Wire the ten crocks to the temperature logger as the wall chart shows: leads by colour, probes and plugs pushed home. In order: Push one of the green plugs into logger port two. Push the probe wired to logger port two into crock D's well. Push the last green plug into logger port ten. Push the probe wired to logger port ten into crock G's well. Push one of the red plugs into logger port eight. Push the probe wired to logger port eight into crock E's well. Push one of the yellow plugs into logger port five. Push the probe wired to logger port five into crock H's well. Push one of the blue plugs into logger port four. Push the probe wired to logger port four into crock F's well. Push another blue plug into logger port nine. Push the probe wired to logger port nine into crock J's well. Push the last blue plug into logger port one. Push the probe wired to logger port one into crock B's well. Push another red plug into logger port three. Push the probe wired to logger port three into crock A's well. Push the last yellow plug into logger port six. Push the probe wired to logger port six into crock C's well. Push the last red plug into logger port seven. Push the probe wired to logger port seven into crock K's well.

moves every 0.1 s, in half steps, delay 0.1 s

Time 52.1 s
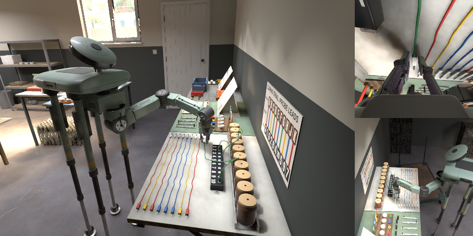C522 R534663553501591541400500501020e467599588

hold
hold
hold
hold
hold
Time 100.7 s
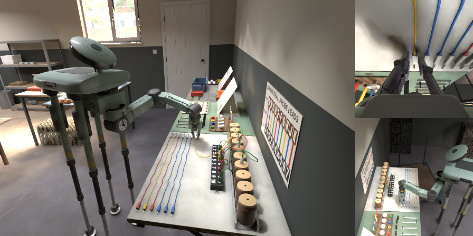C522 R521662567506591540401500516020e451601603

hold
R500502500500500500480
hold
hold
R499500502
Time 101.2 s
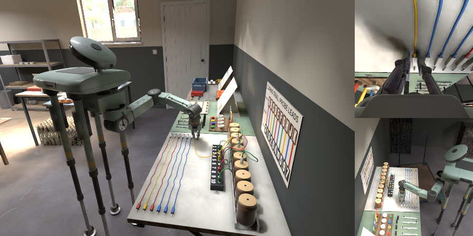C522 R521663567507591540401501516013e451601604

hold
hold
hold
hold
hold
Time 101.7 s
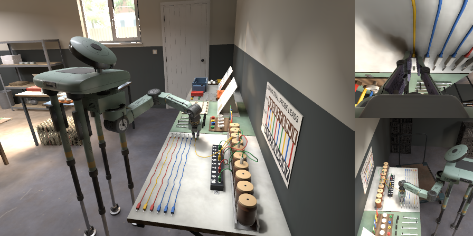C522 R521663567507591540401500516011e451601604

hold
R509474496493494501500
R519446489486490502500e508480488
R530422481480484504500e509450478
R539412472477480502500e518450469
R547406463473476500500e526468466
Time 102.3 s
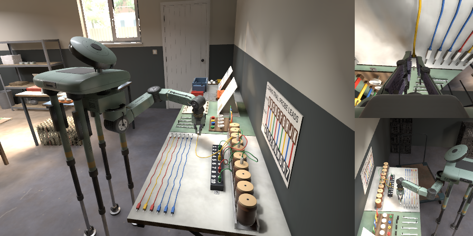C522 R526651565502595530400500506011e452596601

R550412458471474499500e535480462
R552420455472474497500e539484459
R555426449472474497500e539488454
R555432445473474495500e538486452
R553438444474474494500
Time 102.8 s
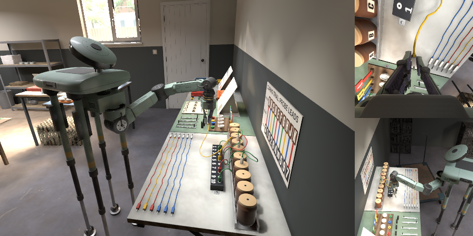C522 R540628552499600504402499482011e461590590

R551438438475472492500
R547446438476472490500
R546452436477472488500
R545454433475472487500
R541458431475472487500
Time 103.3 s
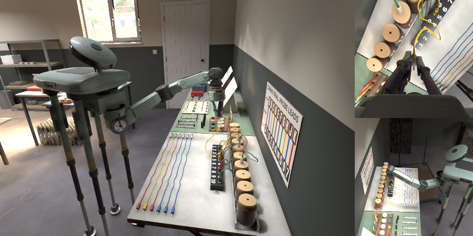C522 R555611533510597480411500455011e471587576

R536460429476472486500
R532466427479472485500
R530468423479472483500
R526474421479472483500e498496499
R523476420479472483500
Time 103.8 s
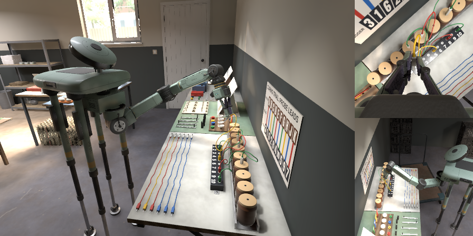C522 R563602515529590467424500435011e473587573

R517480417480472481500
R514484411482472478500
R510488409482472478500
R506492409484472478500e512508486
R500498402487470478500e518512473
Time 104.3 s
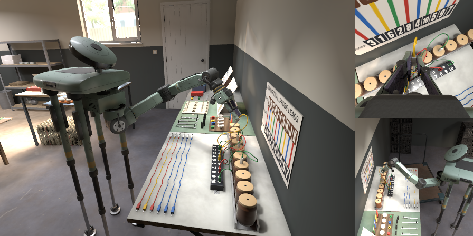C522 R567598492553577464444500417011e473586571

R498504398488470476500e518504464
R493508398489472477500e523512454
R488514395489472477500e528512440
R485524396491472478500e523498429
R483530400494474477500e525512419
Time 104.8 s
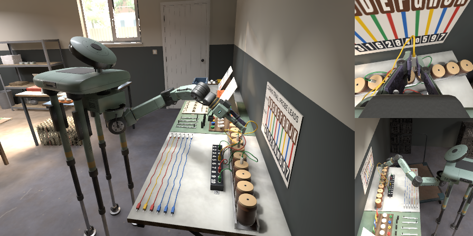C522 R566600464576559475469500405011e480588559

R479538404495476479500e530532410
R478552406496476482500
R479566418497480483500
R479574436498484486500
R485572459498490490500e508530453
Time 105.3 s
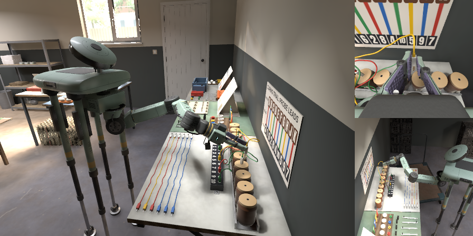C522 R561614439589544490489500401011e486595535

R494554481
R497530496
R500510500
hold
R500500500
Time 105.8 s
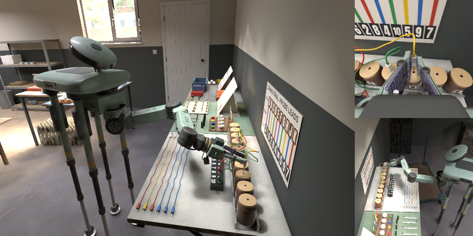C522 R559624435591541493492500400011e488600529

hold
R499504502
R497512501501500498500
R497520501
R498524499499500497500
R500526500
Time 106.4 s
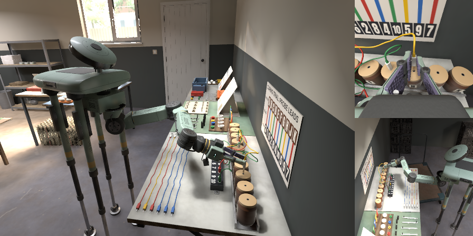C522 R559626435591541493492500400011e488601529

R500532500500500500500e502508496
R502532501501500503500
R504536500501500507500
R504530500
R504532497
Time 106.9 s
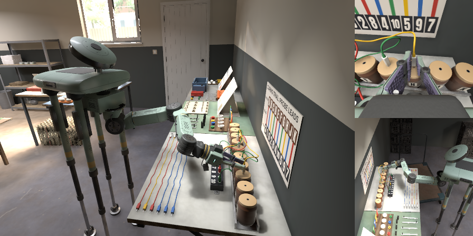C522 R559632435591540493492500400011e489604529

R502524496
R503520499
R502514501501500503500
R500504500500500500500
R500500500
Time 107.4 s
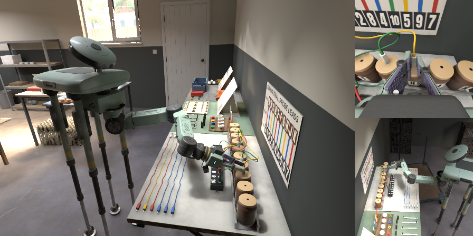C522 R559634435591540493492500400011e489606529

R500498500
R500498500500500500500
hold
hold
R500498500500500500510
R500498500500500500509
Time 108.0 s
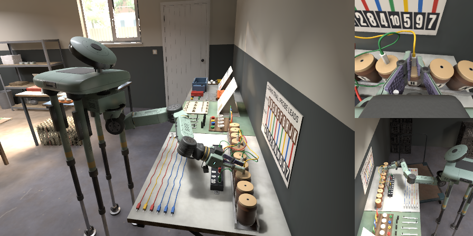C522 R559634435591540493492500400011e489606529

hold
hold
hold
hold
R488496501
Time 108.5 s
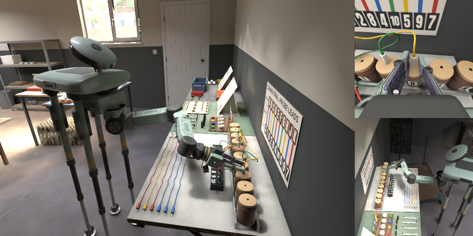C522 R559634435591540493492500400020e489605529

R471488504
R451478504e496478507
R436470506e495470506
R432470506502506505500e495474520
R436478506503518513500e496484538
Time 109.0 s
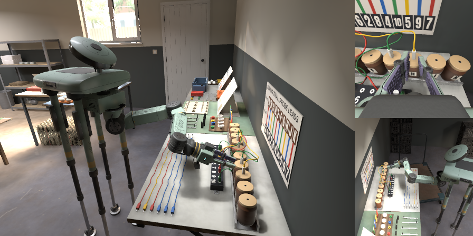C522 R547629436591540492491500400020e488602531

R445486506504526515500e495488549
R447488503504530518500e494488553
R447490498505532521500e494492548
R448490496506534519500
R449494495508534520500
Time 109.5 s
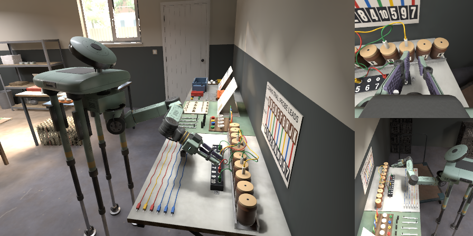C522 R532624437579554472466500406020e487598543

R450496493510534521500
R452498489511532519500
R454502488512532517500e497500514
R454504488512534517500e497500510
R456506489512534515500
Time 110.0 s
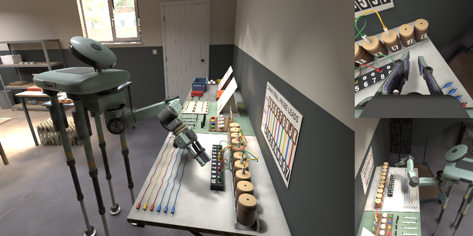C522 R519624434557569456439501421020e485598550

R457510487513532513500
R456512485515532514500
R459514484515532514500
R459518484516532513500
R459520484517532511500
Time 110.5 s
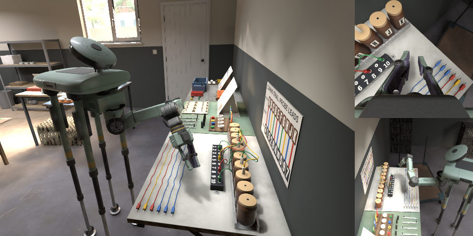C522 R507627430533581452418500443020e486600548

R460522482518534509500e505502467
R462524481518534509500e505500464
R462528481519532507500
R463532479520532505500
R467532477520532505500
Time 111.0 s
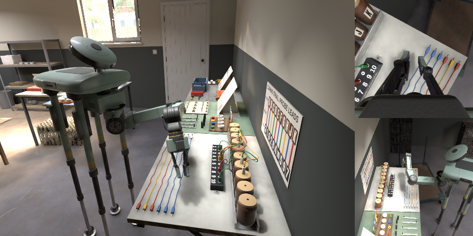C522 R496634425513591460404500471020e488601538

R471534477520532505500
R474536476519532503500
R476540472520532501500
R480542470521532499500
R485538472517528497500e492502445
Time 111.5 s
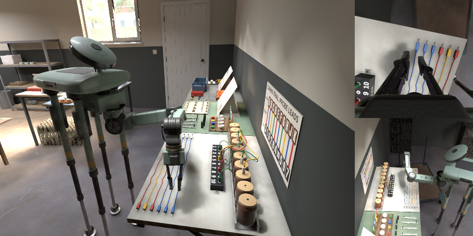C522 R489644418500597476400500501020e488604523

R491530478513522497500e491496455
R496518487507514499500e495500470
R499508493
hold
hold
